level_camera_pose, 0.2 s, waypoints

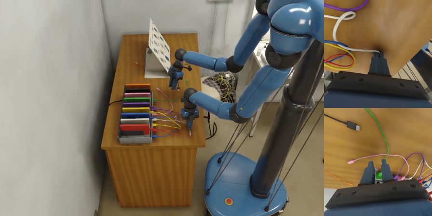R 51 1072 1354, -22 97 -13, 51 0 -86, 22. L 143 1149 1077, 1 99 -10, 98 1 19, 2. Base. Camera 1915, -1 68 73, 100 1 0
R513768589478597487551500414022 L536787519501599490598501519002 B500500500

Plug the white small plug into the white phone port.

L536787519502600491598500519020
